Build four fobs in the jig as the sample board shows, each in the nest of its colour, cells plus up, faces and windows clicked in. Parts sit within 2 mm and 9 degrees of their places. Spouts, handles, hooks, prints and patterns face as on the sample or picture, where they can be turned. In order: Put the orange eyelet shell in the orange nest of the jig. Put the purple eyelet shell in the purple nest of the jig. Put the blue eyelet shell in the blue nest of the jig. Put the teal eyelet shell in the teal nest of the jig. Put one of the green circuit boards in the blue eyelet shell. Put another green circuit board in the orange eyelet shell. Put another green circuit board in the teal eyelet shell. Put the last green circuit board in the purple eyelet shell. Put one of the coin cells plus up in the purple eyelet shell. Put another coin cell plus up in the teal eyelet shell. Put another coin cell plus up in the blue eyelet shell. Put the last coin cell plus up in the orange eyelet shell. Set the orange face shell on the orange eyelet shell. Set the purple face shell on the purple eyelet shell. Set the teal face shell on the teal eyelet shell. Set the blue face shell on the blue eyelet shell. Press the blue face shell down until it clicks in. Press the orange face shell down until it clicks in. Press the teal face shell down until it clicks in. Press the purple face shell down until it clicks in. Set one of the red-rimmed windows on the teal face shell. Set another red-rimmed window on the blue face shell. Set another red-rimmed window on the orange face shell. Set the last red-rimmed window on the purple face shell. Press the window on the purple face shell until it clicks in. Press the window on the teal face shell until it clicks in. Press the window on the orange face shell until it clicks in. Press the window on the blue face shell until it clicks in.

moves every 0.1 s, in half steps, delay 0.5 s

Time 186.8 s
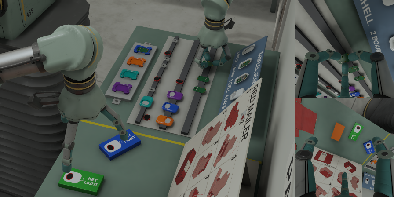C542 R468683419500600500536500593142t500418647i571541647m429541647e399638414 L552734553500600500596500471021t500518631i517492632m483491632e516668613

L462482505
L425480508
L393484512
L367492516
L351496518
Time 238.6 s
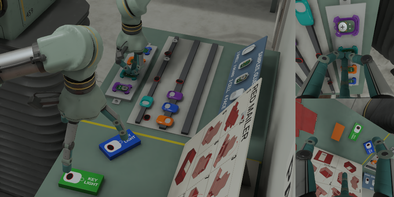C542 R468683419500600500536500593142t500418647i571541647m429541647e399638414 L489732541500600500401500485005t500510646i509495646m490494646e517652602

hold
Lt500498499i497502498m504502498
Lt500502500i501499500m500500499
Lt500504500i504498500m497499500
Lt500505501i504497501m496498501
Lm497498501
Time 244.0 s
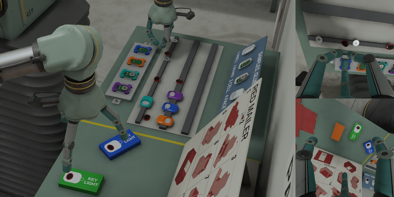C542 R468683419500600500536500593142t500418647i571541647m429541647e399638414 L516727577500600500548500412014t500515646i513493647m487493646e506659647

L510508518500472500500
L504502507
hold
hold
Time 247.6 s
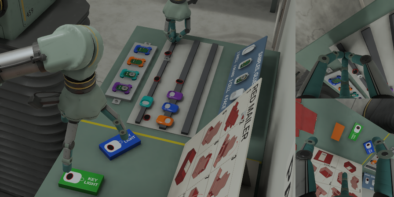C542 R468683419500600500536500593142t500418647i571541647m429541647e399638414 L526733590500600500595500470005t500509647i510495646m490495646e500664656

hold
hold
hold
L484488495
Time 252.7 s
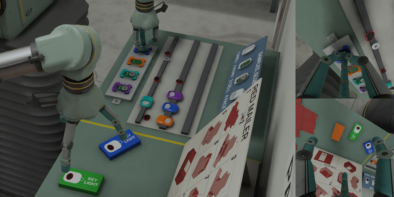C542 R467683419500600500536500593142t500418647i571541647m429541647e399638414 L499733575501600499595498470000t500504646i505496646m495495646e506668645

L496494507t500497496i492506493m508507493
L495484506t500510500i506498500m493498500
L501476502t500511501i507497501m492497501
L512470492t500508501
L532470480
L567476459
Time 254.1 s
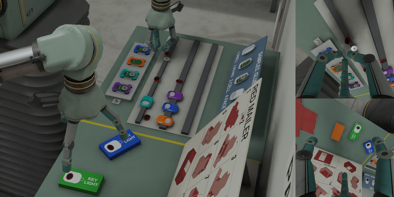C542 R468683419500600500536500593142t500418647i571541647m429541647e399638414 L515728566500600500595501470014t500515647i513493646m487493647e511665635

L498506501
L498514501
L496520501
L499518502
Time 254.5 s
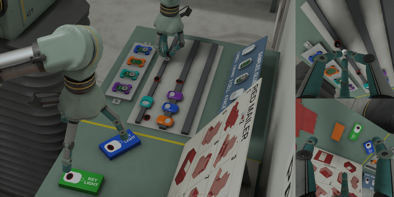C542 R468683419500600500536500593142t500418647i571541647m429541647e399638414 L518730564500600500595500470014t500515647i513492646m487493647e511665634

L499516502
L499512502
hold
hold
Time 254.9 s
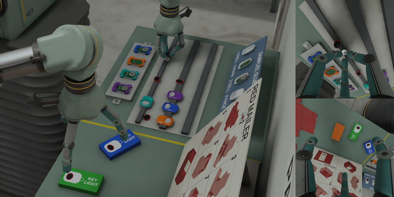C542 R468683419500600500536500593142t500418647i571541647m429541647e399638414 L518731564500600500595500470014t500515647i513492646m487493647e511666633

hold
Lt500495500i496502500m504502500
hold
Lt500495500i496502500m504502500
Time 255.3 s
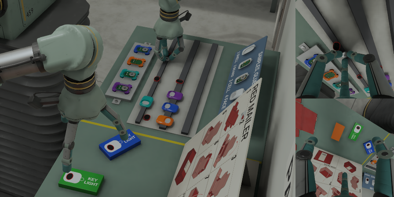C542 R468683419500600500536500593142t500418647i571541647m429541647e399638414 L518734564500600500595500470014t500515647i513492646m487493647e511668633

Lt500497499i497502499m503502499
L499502502t500495498i493504497m507504497
hold
hold
hold
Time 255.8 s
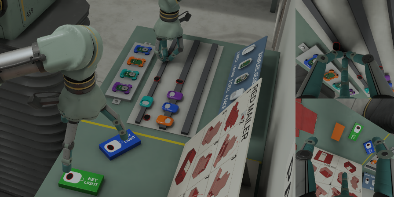C542 R468683419500600500536500593142t500418647i571541647m429541647e399638414 L518734564500600500595500470008t500511647i511494647m490494647e511668633

L499500502
hold
hold
L499498502
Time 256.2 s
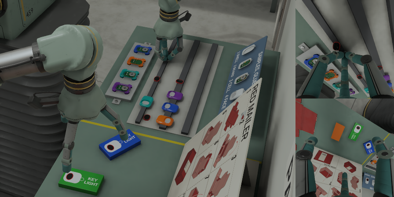C542 R468683419500600500536500593142t500418647i571541647m429541647e399638414 L518734564500600500595500470005t500510647i509495647m491495646e511668633

hold
L499494502
L498490501
L498484501
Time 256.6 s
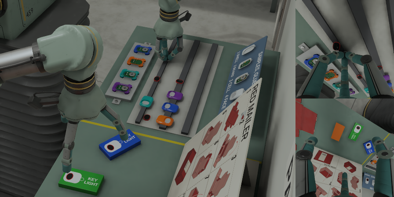C542 R468683419500600500536500593142t500418647i571541647m429541647e399638414 L518734564500600500595500470004t500510647i509495647m491495647e511668633

L498482501
L499480502
L499482502
hold
hold
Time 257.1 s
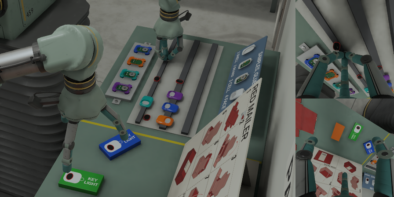C542 R468683419500600500536500593142t500418647i571541647m429541647e399638414 L518733564500600500595500470004t500510647i509495647m491495647e511667633

hold
hold
L485490498500490500500
L469482495500476500500
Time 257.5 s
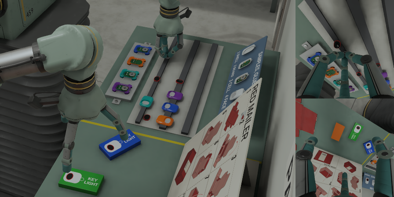C542 R468683419500600500536500593142t500418647i571541647m429541647e399638414 L518730564500600500595500470004t500510647i509495647m491495647e511666634

L442480488500454500500
L419486483500436500500
L404494479500424500500
L404502479500422500500
L419512483500434500500
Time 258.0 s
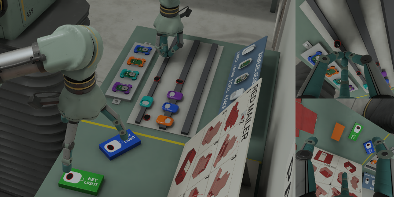C542 R468683419500600500536500593142t500418647i571541647m429541647e399638414 L517730563500600500596500473004t500510647i509495647m491495647e512665633

L442518488500452500500
L467520495500474500500
L485518498498488501500
L496514501
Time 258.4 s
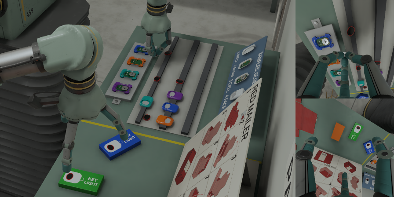C542 R468683419500600500536500593142t500418647i571541647m429541647e399638414 L504728560500600500599500510004t500510647i509495647m491495647e512670629

L501510502
L501506502
hold
hold
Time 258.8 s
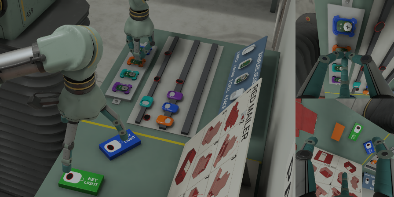C542 R468683419500600500536500593142t500418647i571541647m429541647e399638414 L494731558500600500593499536004t500510647i509495647m491495647e512676625

L499498502
hold
hold
Lt500497498i497502497m503502497
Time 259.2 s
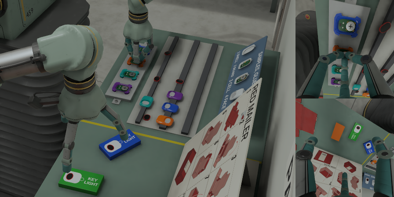C542 R468683419500600500536500593142t500418647i571541647m429541647e399638414 L494733558500600500593500537004t500510647i509495647m491495647e512677626

Lt500501499i501500499m499500499
Lt500504500i504498500m496498500
hold
Lt500503501
hold
Lt500501500
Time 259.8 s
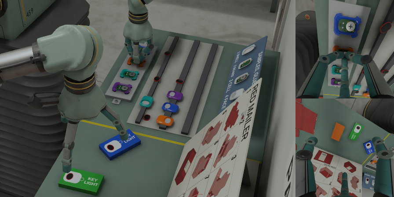C542 R468683419500600500536500593142t500418647i571541647m429541647e399638414 L494733558500600500593500537005t500511646i509495646m491495646e512677626

L499496502
L499494502
L499492502
L499486502
L499480502
hold
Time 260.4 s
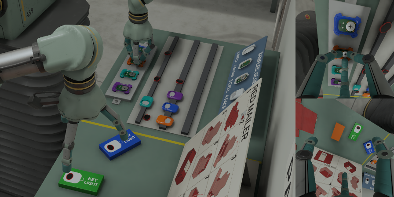C542 R468683419500600500536500593142t500418647i571541647m429541647e399638414 L494733558500600500593500537013t500515647i513493646m487493647e512677626

hold
hold
hold
L498502501t500495500i496502500m504503500
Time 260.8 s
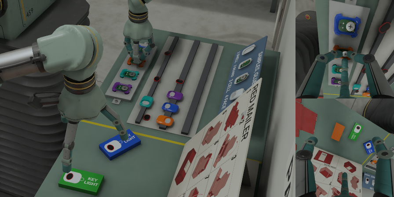C542 R468683419500600500536500593142t500418647i571541647m429541647e399638414 L494731558500600500593500537013t500515647i513493647m487493647e512676626

L498508501
L499510502t500495500i496503500m505503500
L499510502t500495500i496503500m505503500
L501514502t500495500i496503500m505503500
L499518502t500495500i495502500m504502500
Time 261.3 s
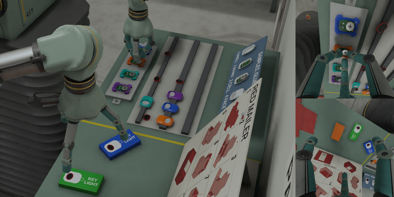C542 R468683419500600500536500593142t500418647i571541647m429541647e399638414 L494730558500600500593500537012t500514647i512493647m488493647e512675626

L499522502t500496498i496502498m505503497
L497528503t500490494i488507492m513508492
L499528504t500479486i474515479m526516479
L499528504t500469477i464521465m536521464
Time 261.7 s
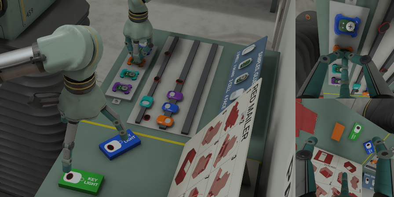C542 R468683419500600500536500593142t500418647i571541647m429541647e399638414 L494732558500600500593500537001t500508647i508496647m493496648e512677626

Lt500469477i464521464m537522463
Lm536522463
hold
L498522507
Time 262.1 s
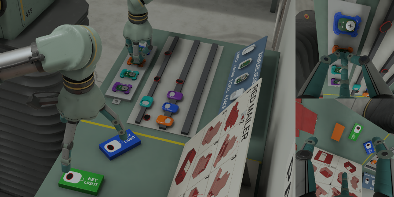C542 R467683419500600500536500593142t500418647i571541647m429541647e399638414 L494733557501600499593500537000t500506646i506497646m495496646e512678626

L498508507
L498492507
L498482507
L497476505
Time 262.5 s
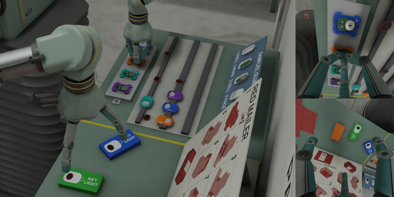C542 R467683419500600500536500593142t500418647i571541647m429541647e399638414 L494733557501600499593500537000t500505645i506497645m496496646e512678626

L494476502
L496482501
L498488501
hold
hold
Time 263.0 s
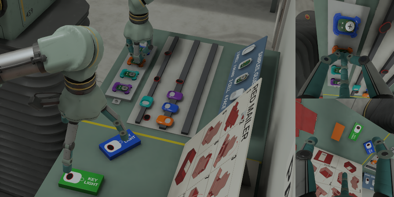C542 R468683419500600500536500593142t500418647i571541647m429541647e399638414 L494732558500600500593500537000t500505646i506497646m496496646e512676626

L499498502t500473480i466519468m533520467
Lt500478485i472515477m528517476
Lt500485490i479511484m521512484
Lt500494496i487507491m513507491
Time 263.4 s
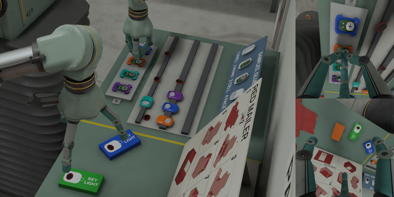C542 R468683419500600500536500593142t500418647i571541647m429541647e399638414 L494729558500600500593500537000t500505646i506497646m496496646e512675626

Lt500522506i516491506m484491506
Lt500556507i543475507m453472508
Lt500572501i558466504m441465503
Li550471497m451472497
Lt500526493i531482492
Lt500510496i515491494m485492494
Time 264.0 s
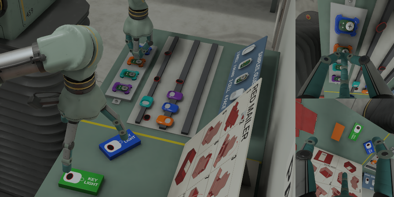C542 R468683419500600500536500593142t500418647i571541647m429541647e399638414 L494729558500600500593500537000t500507646i506497646m495496646e512675626

Lm493496496
Lt500497499i503498497m491496495
Lt500488503i492504503m504503502
Lt500484504i487508504m512507504
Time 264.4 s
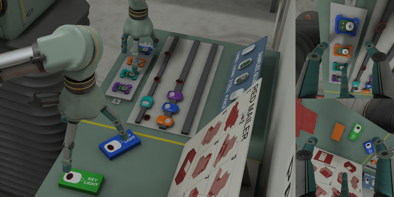C542 R468683419500600500536500593142t500418647i571541647m429541647e399638414 L494729558500600500593500537137t500579648i566462650m435462651e512675626

Lt500483504i484509505m513508505
Lt500488502i488507503m509506503
Lt500492500i490505501m508505501
Lt500493500i493504500
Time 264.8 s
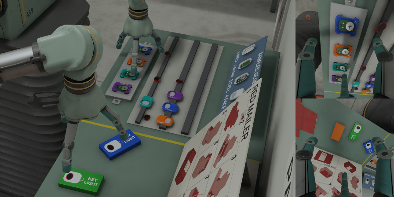C542 R468683419500600500536500593142t500418647i571541647m429541647e399638414 L494729558500600500593500537142t500578647i570459647m427458647e512675626

Lt500493499i494504499m506503500
Lt500492499i494504499m506504500
Lt500491498i494504499m506504500
Lt500490497i493504498m506504499
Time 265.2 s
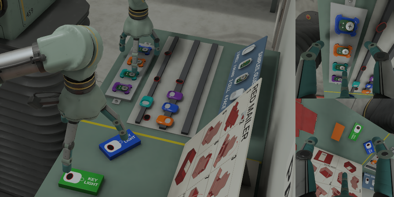C542 R468683419500600500536500593142t500418647i571541647m429541647e399638414 L494729558500600500593500537114t500562651i556468652m440465651e512675626

Lt500490497i494503498m506503499
Lt500494498i494503498m506503499
Li494503497m506503498
L500496500t500498495i495503494m489493496
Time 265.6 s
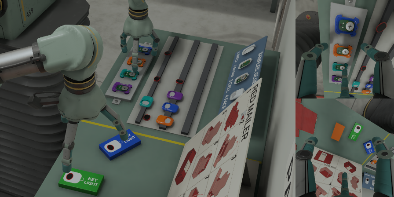C542 R468683419500600500536500593142t500418647i571541647m429541647e399638414 L494729558500600500593500537095t500552650i547473651m448470652e512675626

L502492487500502500500t500494491i490506485m494497496
L509486468500504500500t500491487m502501497
L519486433500508500500t500495493i498501495m507504499
L529492403500510500500i499501497m510506500
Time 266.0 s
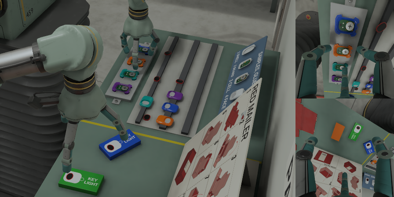C542 R468683419500600500536500593142t500418647i571541647m429541647e399638414 L494729558500600500593500537076t500542647i539477648m456474651e512675626

L536498378500512500500t500501501m510506495
L541500366500512500500m510506492
L543502359500514500500t500500499m511506487
L542504357499514498500t500499498m504502494
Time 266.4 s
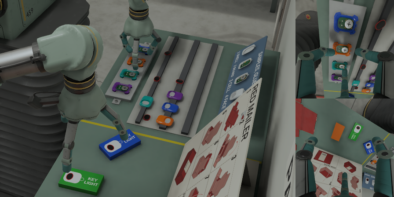C542 R468683419500600500536500593142t500418647i571541647m429541647e399638414 L495728555500600500593500536064t500534636i529484635m454473647e514674620

L542506357498514499500m504502494
L543508359498514499500t500498500i497501499m502501500
L543510366498514499500t500494500i489506495m511507495
L538512378499512498500t500500499i500499500m501500499
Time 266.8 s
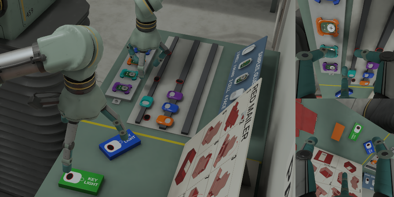C542 R468683419500600500536500593142t500418647i571541647m429541647e399638414 L502728533499600501596501529054t500534636i528484633m467481641e516672599

L528516406499510498500t500501499i503498501
L520516435
L511512467
Lm499500500
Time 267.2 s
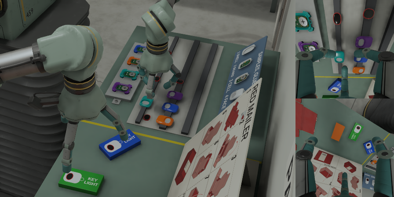C542 R468683419500600500536500593142t500418647i571541647m429541647e399638414 L509730508499600501598501521047t500532634i527485633m472484635e512670575

L500500500498500499500
hold
hold
L499506502
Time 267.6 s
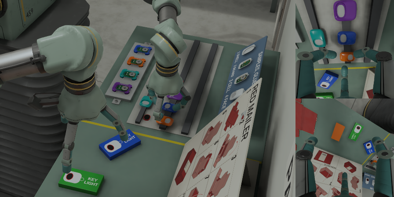C542 R468683419500600500536500593142t500418647i571541647m429541647e399638414 L514733492499600501599500515047t500532633i527484633m473484633e505670561

L499512502
L497518503
L497518503
L499516502
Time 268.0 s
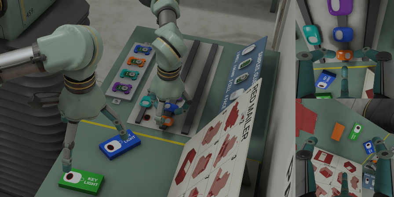C542 R468683419500600500536500593142t500418647i571541647m429541647e399638414 L515733491500600500599500515048t500532633i527484633m473484633e505670561

L499512502
L499506502
hold
hold
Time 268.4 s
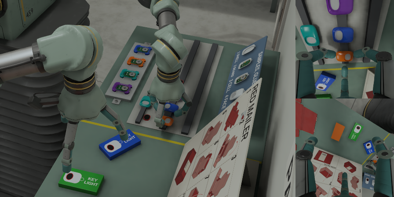C542 R468683419500600500536500593142t500418647i571541647m429541647e399638414 L514736491500600500599500515048t500532633i527484633m473484633e505672561

hold
Lm499499500
L499498504
hold
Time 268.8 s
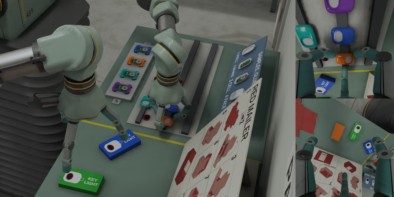C542 R468683419500600500536500593142t500418647i571541647m429541647e399638414 L514738491500600500599500515047t500532633i527484633m473484633e505673561

L499498504
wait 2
Lt500496499i496503500m505503500
hold
Li496503500
Li496503500m504503500
Lt500493500i496502500m504503500
Lt500499500i499500500m500501500
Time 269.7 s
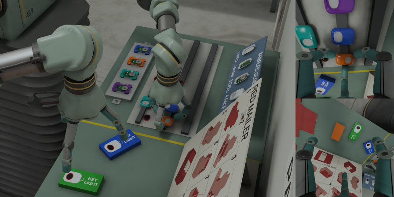C542 R468683419500600500536500593142t500418647i571541647m429541647e399638414 L515738491500600500599500515047t500531633i527484633m473484633e505673561

Lt500497498i496502498m503502498
Lt500495497i494504496m506504496
L499498502
L499494502
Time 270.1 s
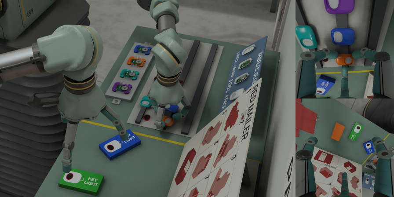C542 R468683419500600500536500593142t500418647i571541647m429541647e399638414 L515738491500600500599500516038t500528633i523487633m477487633e505673561

L499488502
L499482502
L499478502
L499476502
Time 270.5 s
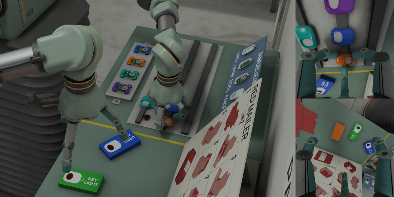C542 R468683419500600500536500593142t500418647i571541647m429541647e399638414 L515738491500600500599500515038t500528633i523487633m476486633e505673561

L499478502
hold
hold
hold
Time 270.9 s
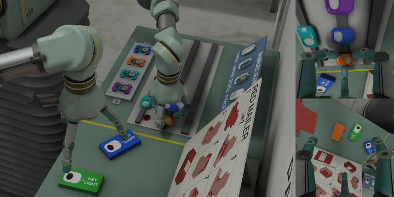C542 R468683419500600500536500593142t500418647i571541647m429541647e399638414 L515736491500600500599500515038t500528633i523487633m476486633e505672561

hold
L495492512500512500500
L491486524500528500500
L486484542500552500500
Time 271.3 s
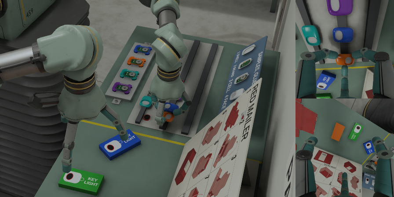C542 R468683419500600500536500593142t500418647i571541647m429541647e399638414 L515734491500600500599500515038t500528633i523487633m476486633e505670561

L480488558498574501500
L476490572500592500500
L473492582500602500500
L471492584500606500500e526480572
L472494586500608500500e523484575
